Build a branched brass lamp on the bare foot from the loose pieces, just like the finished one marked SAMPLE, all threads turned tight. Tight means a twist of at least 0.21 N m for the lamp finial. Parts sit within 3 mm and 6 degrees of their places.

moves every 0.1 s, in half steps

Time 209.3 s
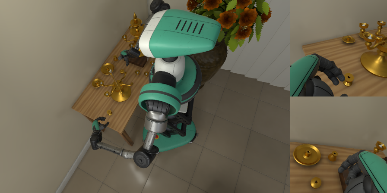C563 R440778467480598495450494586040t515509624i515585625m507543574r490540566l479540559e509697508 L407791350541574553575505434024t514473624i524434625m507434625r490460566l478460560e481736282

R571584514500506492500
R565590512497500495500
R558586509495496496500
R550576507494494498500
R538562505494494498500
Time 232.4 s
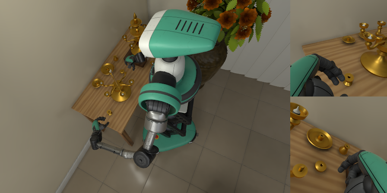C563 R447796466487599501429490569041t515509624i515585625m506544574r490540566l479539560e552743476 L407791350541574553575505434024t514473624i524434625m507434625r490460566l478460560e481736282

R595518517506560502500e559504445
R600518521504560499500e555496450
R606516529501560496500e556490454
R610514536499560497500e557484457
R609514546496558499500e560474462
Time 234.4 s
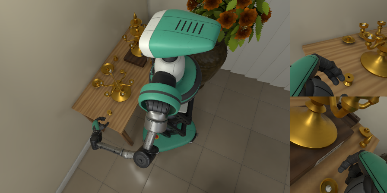C563 R491812491483599502514500599041t515509624i515585625m506544574r490540566l479539560e577736458 L407791350541574553575505434024t514473624i524434625m507434625r490460566l478460560e481736282

R490540497500498500500
R494532500
R496518499
hold
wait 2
Rt500505500i500494500
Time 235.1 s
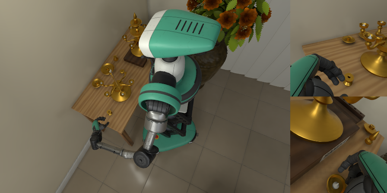C563 R490818491483599502513500599041t515509624i515585625m506544574r490540566l479539560e574739457 L407791350541574553575505434024t514473624i524434625m507434625r490460566l478460560e481736282

Rt500511500i500489500
Rt500512500i500488500
Rt500509500i500495500
Rt500502500i500497500
Rt500499500i500498500
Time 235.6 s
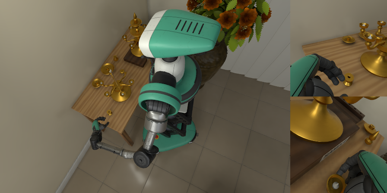C563 R490818491483599502513500599025t515519625i515574625m506544574r490540566l479539560e574739457 L407791350541574553575505434024t514473624i524434625m507434625r490460566l478460560e481736282

Rt501502499i501492499m500500498r500500498l500501498
Rt501505499m500500497r500500497l501500497
R500494500t501508499i501492499m500500497
R499482502m500500497r500500497l501500498
R499468496503500499500i500493499m500500497r500500497l500500498e506492508
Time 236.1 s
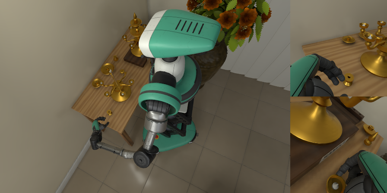C563 R490816491483599502513500599023t515519624i516572625m507544570r490540563l479539557e575739457 L407791350541574553575505434024t514473624i524434625m507434625r490460566l478460560e481736282

R498458487504496493500t500507499m500500497l500500498
R490450472506490487500m500500497r500500497l500500498
R479442458507486483500
R461440444507480483500m500500497r500501498l500501498
R443444434505474485500
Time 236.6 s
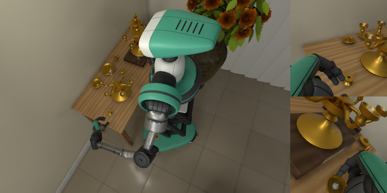C563 R485802481494600507501493600023t515519624i515572625m507544566r490541559l479540553e573740458 L407791350541574553575505434024t514473624i524434625m507434625r490460566l478460560e481737282

R426446433502470488500e443536516
R416448439498470493500t500506499r499501499l500501499e434538517
R412448448496468499500
R410448451492468504500
R410444451491468508500
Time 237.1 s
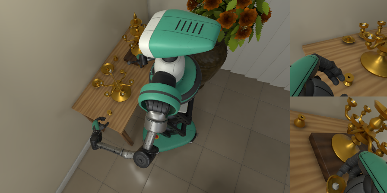C563 R464789467495600504475495597024t515519624i515571625m507544565r490542558l478541552e558748461 L407791350541574553575505434024t514473624i524434625m507434625r490460566l478460560e481737282

R412442454488468511500i501494499
R419440458488468513500m500500501
R430442462490470512500l500500501e450510512
R446452464491474510500e461506511
R463470463493478508500e475504507
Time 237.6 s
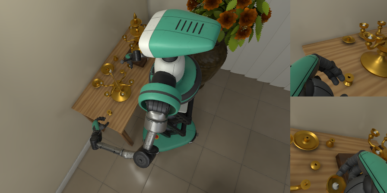C563 R446776456487599493452500587024t515519624i515571625m507544566r490542558l478541553e544753463 L407791350541574553575505434024t514473624i524434625m507434625r490460566l478460560e481736282

R478486470494484506500
R490494484
R497496495499496502500
hold
hold
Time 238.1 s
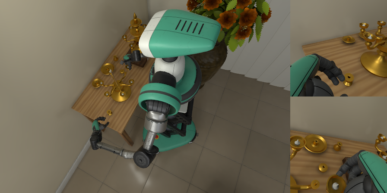C563 R445775453486599491446500584024t515519624i515571625m507544566r490542558l478541553e542753463 L407791350541574553575505434024t514473624i524434625m507434625r490460566l478460560e481736282

R480504492498502499500
R460506481499502497500
R455510476501500496500
R468512482
R484516491
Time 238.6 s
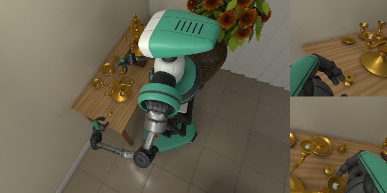C563 R437777449488599492447500585024t514519624i515571625m507544566r490542558l478541553e534756460 L407791350541574553575505434024t514473624i524434625m507434625r490460566l478460560e481736282

R497516497
R502516501
R502514501
R500516500
R500514500
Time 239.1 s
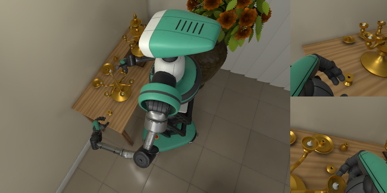C563 R437782449487599492447500585024t514519624i515571625m507544566r490542558l478541553e535756459 L407791350541574553575505434024t514473624i524434625m507434625r490460566l478460560e481736282

R500510500
hold
hold
hold
Rt500503500i500497500 L495478484503494499500
Rt500499500i500499500 L487456467505486497500
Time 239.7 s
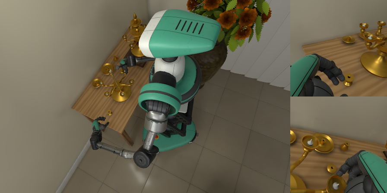C563 R437782449487599491447500585023t514519624i515571626m507544566r490542558l478541553e535756459 L407790349541574554576505435024t514473624i524434625m507434625r490460566l478460560e481736282

Ri500501500 L482434449509482497500
R500498500t500498500i500502500 L482424442512480495500
Rt500498500i500503500 L480414435511480497500
R500494500t500497500i500503500 L480410435512482502500
R502486501t500492500i500509500m500500503r500500502l500499502 L483414440511484505500
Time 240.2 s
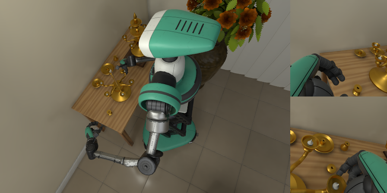C563 R437782449487599491447500585028t514516624i515575626m507544566r490542558l478541553e535756459 L402771335532568566586509450024t514473624i524434625m507434625r490460566l478460560e487728273

R503474503t500492500i500510500m500500506r500500504l501499504 L487424448509486505500
R503468503t501494500m500500506l500500503 L488438459506490506500e516478482
R499466502m500500505r500500503l500500503 L491452468505494506500
R489460503499496502500m500500503r500500502l500500502 L495472482503496503500
R472454502498492506500r500500502e469498511
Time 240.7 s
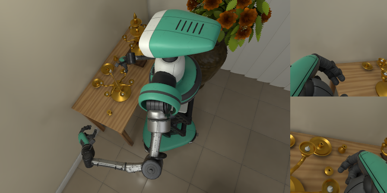C563 R437774449487599491446500584040t515509624i515584626m507544573r490542563l478540557e533756459 L399756325522566572589515458024t514473624i524434625m507434625r490460566l478460560e492724269

R448450501497486510500r500500502
R428452497494480513500m500500501l501500501
R408456493493476517500r500499501
R399460490490474518500r500499501
R401462488488476517500l500499501
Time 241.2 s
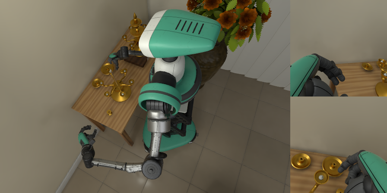C563 R418763448478596483433498574040t515508624i515584626m507544574r490541565l479540559e518755461 L399756325522565572590515458024t514473624i524434625m507434625r490460566l478460560e492724269

R412464487486478517500r500499501
R431470487489484515500e459490504
R447476488490488514500l501500500
R471486493493492508500
hold
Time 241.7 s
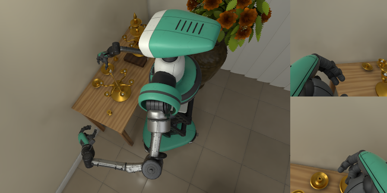C563 R401756444472592472424496565040t515509624i515584626m507544574r490540566l479539560e508753461 L399756325522566572590515458024t514473624i524434625m507434625r490460566l478460560e492724269

R500500500499500502500
hold
hold
hold
B500500499
B501500492
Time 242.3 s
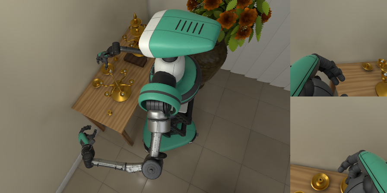C563 R401756444471591471424496564040t515509624i515584626m507544574r490540566l479539560e508753461 L399756325522565572590515458024t514473624i524434625m507434625r490460566l478460560e492724269

B501501479
B501501463
B501500449
B501500437
B501500428
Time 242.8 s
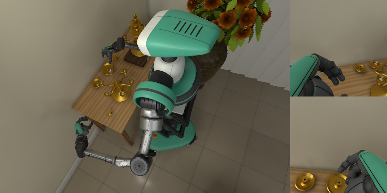C563 R410756460467591476433496574040t515509624i515584626m507544574r490540566l479539560e518753462 L391756342532565568583515446024t514473624i524434625m507434625r490460566l478460560e476724274

B502501423
B502500423
B502501426
B501500433
B501501443
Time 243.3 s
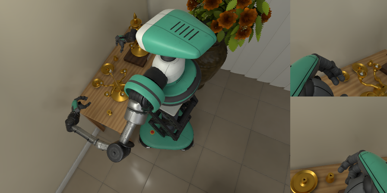C563 R430756483462591484452496588040t515509624i515584626m507544574r490540566l479539560e537753459 L384756373547565559568515428024t514473624i524434625m507434625r490460566l478460560e448724289

B501500457
B501500472
L498500499
hold
hold
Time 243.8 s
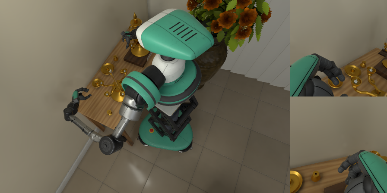C563 R441756493461591488462496593040t515509624i515584626m507544574r490540566l479539560e544753457 L384756388554566553560515421024t514473624i524434625m507434625r490460566l478460560e440724295

hold
R500498500 L500498500
Re495508503 Le499504497
R500498500e492516506 Le497510495
Re486526510 Le498518493
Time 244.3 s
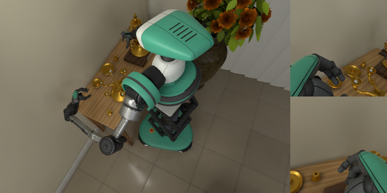C563 R441756492461591488462496592040t515509624i515584626m507544574r490540566l479539560e543754458 L384756388553566553560515421024t514473624i524434625m507434625r490460566l478460560e440725295

R500496500e483532514 L500496500e496522492
Re479536514 Le496526492
Re476536516 L501496503e495528494
Re476536516 Le495530496
Re476534516 L502498501e497530497
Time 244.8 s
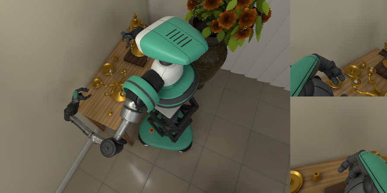C563 R441756492461591488462496593040t515509624i515584626m507544574r490540566l479539560e538763461 L384756388553566553560515422024t514473624i524434625m507434625r490460566l478460560e439731293

Re479530514 Le497526497
R500500500e482524511 L500500500e496520499
Re487516507 Le496516501
hold
hold
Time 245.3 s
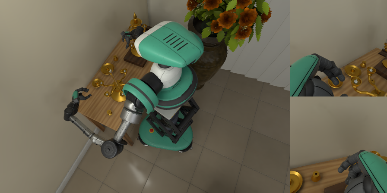C563 R441756492461591488462496593040t515509624i515584626m507544574r490540566l479539560e534768464 L384756388553566553560515421024t514473624i524434625m507434625r490460566l478460560e438736293

hold
hold
hold
R501498503t500501500
R510474509505498504500t500505500i500496500
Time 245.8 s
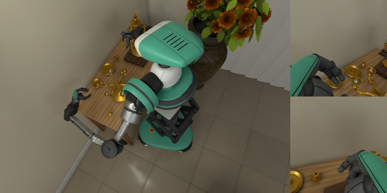C563 R441755493461591488462496592040t515509624i515584626m507544574r490540566l479539560e534768463 L384756388553565554560515421024t514473624i524434625m507434625r490460566l478460560e438736293

R517446518511496505500
R527422527516496509500t500505500
R532410533518496510500t500502500
R536402538519496512500t500506500i500494500m500500498r500500498l500500498
R539398543519498512500t500499500i500499500m499500500r501500500l500499500
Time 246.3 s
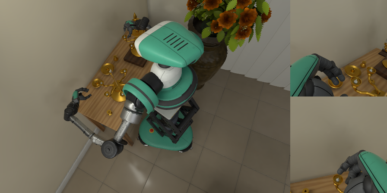C563 R448734501453588500460479589030t515516624i515578626m507544573r490540565l479539559e534764470 L384756388553565554560515421024t514473624i524434625m507434625r490460566l478460560e438736293

R542398547521498513500t500504500i500494499m500500499r500500499l500500499
R545402550521500513500t500499500i500501500m500500501r500500501l500500501
R551410558521502513500i500501500
R557420566517506512500
R565442573512508508500
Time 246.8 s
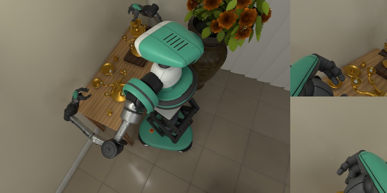C563 R461711516444582515465460585030t515515624i515578626m506544574r490540566l478539559e536757479 L384756388553565554560515422024t514473624i524434625m507434625r490460566l478460560e438736293

R572468579507512504500
R576508580496516501500
R576540578486520498500
R570564570482522497500
R563576566480524496500
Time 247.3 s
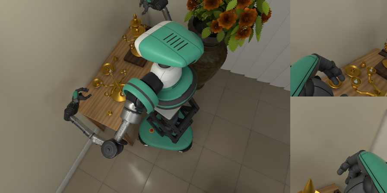C563 R479717535447583517478467592030t515515624i515578626m506544574r490540566l478539559e544758479 L384756388553565554560515422024t514473624i524434625m507434625r490460566l478460560e438736293

R558584562480524496500
R557588559480524496500
R556592555480522496500
R555594553483522495500
R556596549485524495500
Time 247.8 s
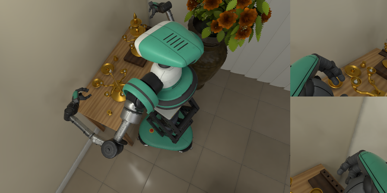C563 R493740549453587513496483599030t515515624i515578626m506544574r490540566l478539559e551764472 L384756388553566554560515421024t514473624i524434625m507434625r490460566l478460560e438736293

R555596544487524494500
R557596541487524494500e525516472
R557596539489524495500
R558598537491526495500
R559600533491526495500
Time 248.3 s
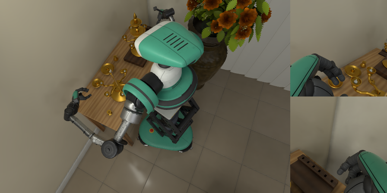C563 R508765560459590513516493598031t515515624i515578626m506544574r490540566l478539559e556768465 L384756388553566554560515421024t514473624i524434625m507434625r490460566l478460560e438736293

R558600530491526495500
R558600528493526496500
R555602525495526496500
R551602524495524496500
R543598522496522499500
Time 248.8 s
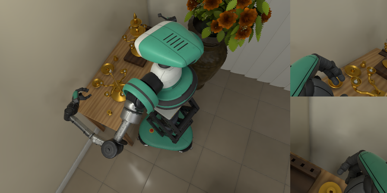C563 R522790567464592515537499593031t515515624i515578626m506544574r490540566l478539559e557771459 L384756388553566554560515421024t514473624i524434625m507434625r490460566l478460560e438736293

R535590517498520499500
R524576512500516500500
R514558509500512500500
R506532506
hold
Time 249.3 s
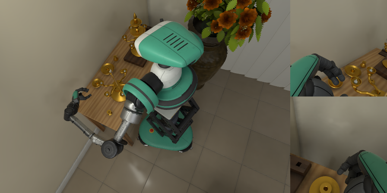C563 R526805570465592518546500589031t515515624i515578626m506544574r490540566l478539559e555772457 L384756388553566554560515421024t514473624i524434625m507434625r490460566l478460560e438736293

R500500500
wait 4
R502500501
R504500501
hold
hold
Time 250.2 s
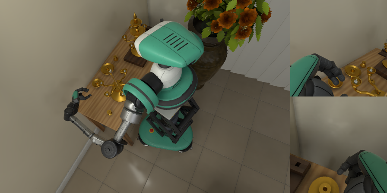C563 R527805570466592518546500589031t515515624i515578626m506544574r490540566l478539559e555772457 L384756388553566554560515421024t514473624i524434625m507434625r490460566l478460560e438736293

hold
R489522503499502502500
R479544508
R476554509e487498509
R482542509
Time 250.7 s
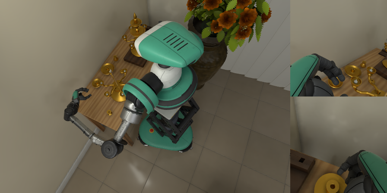C563 R523813571465592518547500588031t515515624i515578626m506544574r490540566l478539559e553772458 L384756388553566554560515421024t514473624i524434625m507434625r490460566l478460560e438736293

R491526503
hold
hold
R500498500
hold
Rt500506500i500494500
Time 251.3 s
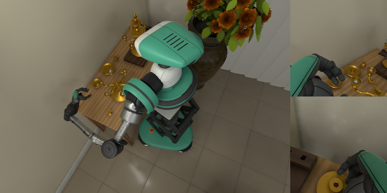C563 R522815572465592518547500588031t515515624i515578626m506544574r490540566l478539559e552772458 L384756388553566554560515421024t514473624i524434625m507434625r490460566l478460560e438736293

Rt500511500i500488500
Rt500512500i500488500
Rt500510500i500494500
Rt500503500i500495500
Ri500496499
Rt500506498i501490497m500500498r500501498l501500498
Rt500508498i501490497m500500497r500500497
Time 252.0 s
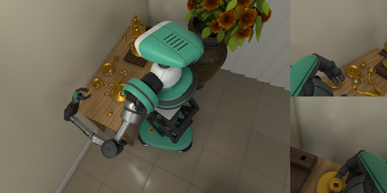C563 R522815572465592518547500588013t515526624i515565625m506544574r490540566l479539559e552772458 L384756388553566554560515421024t514473624i524434625m507434625r490460566l478460560e438736293

R500492500t500510497i501489497m500500497l501500497
R500480500m500500497r500500497
R498464499502498501500t501511498m500500497r500500497l501500497
R495450496502496501500t502512497i502488497m500500497
R492432491503492503500t503514496i502486496m500500497r500500497l500500498
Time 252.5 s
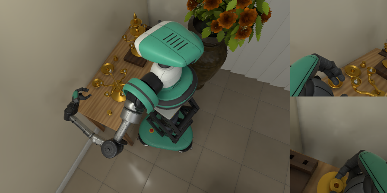C563 R522810571465592518546500589012t514527624i515565625m507544569r490540561l479539555e553772458 L384756388553566553560515421024t514473624i524434625m507434625r490460566l478460560e438736293

R488418486505490506500t503515496i503484496m500500497l500500498
R483404480506486506500t503517496i503483495m500500497r500501497l500500498
R479396475506482506500m500500497l500501498
R476390470508478507500m500500497r500501498
R472390462508476507500t502514496i501485495e524496503
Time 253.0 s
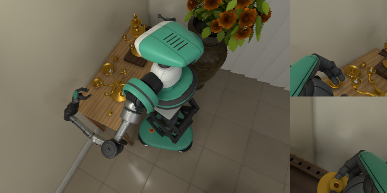C563 R516784565457588518532496595011t515527624i516564626m507544564r490541557l479540552e556772456 L384756388553566553560515421024t514473624i524434625m507434625r490460566l478460560e438736293

R469390457508474507500t502511497i501488496m500501498r499501499l500501499
R468392455506472506500t502510498i501490497
R469394453508472509500t502509498i501491498r500501499l500501499
R469394453507472511500r500502499
R468396448507472511500t502511497
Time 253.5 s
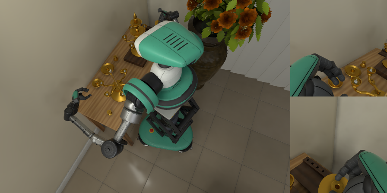C563 R509761554449585514513491599012t515527624i515564626m507545562r490542556l478541551e560771458 L384756388553566553560515421024t514473624i524434625m507434625r490460566l478460560e438736293

R466396448507472511500t502511497i502490497
R465406445507472511500t499496501i499506501m500499509r500498507l501498506
R463408443507472513500i499508502
R462410440504470514500
R459412437504468514500l500500502
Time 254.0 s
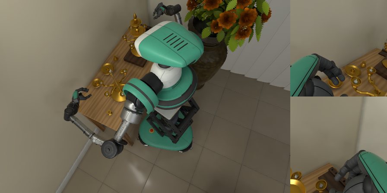C563 R499734538438578505488484598008t515530624i515563625m507544571r490541563l479539557e559768464 L384756388553566554560515421024t514473624i524434625m507434625r490460566l478460560e438736293

R456418434502468513500m499500502r500500502l500500502
R450424430502466513500m499500502r500500502
R443432426500464513500r500500502l500500502
R439442420499462510500m500500502r500500502
R434456417498460506500
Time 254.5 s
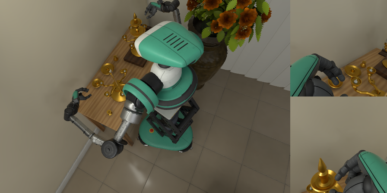C563 R487718520432572488464480591009t515530624i516564626m506544573r490541565l478539559e552764472 L384756388553566554560515421024t514473624i524434625m507434625r490460566l478460560e438736293

R428468415497458501500r500499501
R424480414498456499500
R422490413499458496500
R420500413502460494500
R420506413502460492500
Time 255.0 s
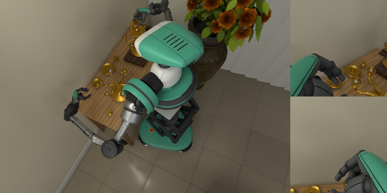C563 R467714495444575464431482570009t515530624i516564626m506544574r490540566l478539559e543760477 L384756388553566553560515421024t514473624i524434625m507434625r490460566l478460560e438736293

R421510411503462490500
R421514411505464491500
R420516408505466489500
R420518408507468490500
R421518409508470488500e437484495
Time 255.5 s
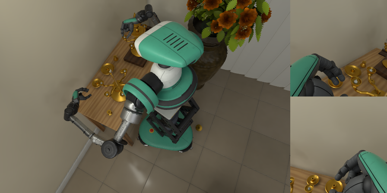C563 R448718472464581455412487546009t515530624i516564626m506544574r490540566l478539559e532756479 L384756388553566553560515421024t514473624i524434625m507434625r490460566l478460560e438736293

R424520407508472488500
R425520405508474488500
R425520405509476490500
R428520409511478491500e445464502
R434520415512480489500e454452515
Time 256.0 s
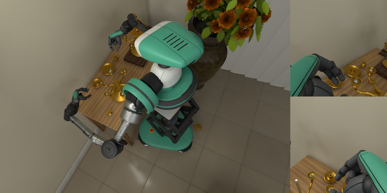C563 R432723451481587455404493526009t515530624i516564626m506544574r490540566l478539559e515750477 L384756388553566553560515421024t514473624i524434625m507434625r490460566l478460560e438736293

R446522431512482487500e461450517
R458520445512484489500e464456510
R474516463509488492500e475468505
R487510481504494495500
hold
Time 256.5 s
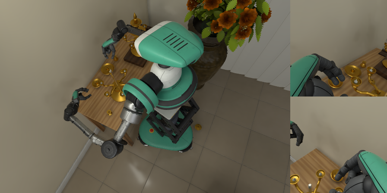C563 R424728439495592461401500514009t515530624i516564626m506544574r490540566l478539559e508741480 L384756388553566554560515421024t514473624i524434625m507434625r490460566l478460560e438736293

hold
hold
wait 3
R499498502
hold
hold
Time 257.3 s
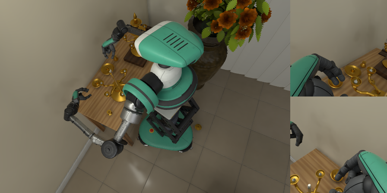C563 R423728439494592461401500514009t515530624i516564626m506544574r490540566l478539559e508741480 L384756388553566554560515421024t514473624i524434625m507434625r490460566l478460560e438736293

hold
R499500496509498499500e495480511
R499500491520496496500e490458520
R498498487528496492500e480448517
R496498484530496490500e473442513
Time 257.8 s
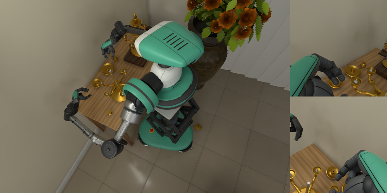C563 R423728438499597474401502512009t515530624i516564626m506544574r490540566l478539559e506734483 L384756388553566553560515421024t514473624i524434625m507434625r490460566l478460560e438736293

R497500482533498489500e472434510
R497500482536498490500e470426508
R497498482538496491500e470422501
R497502482539496489500e468424494
R495500482537498488500e468424488
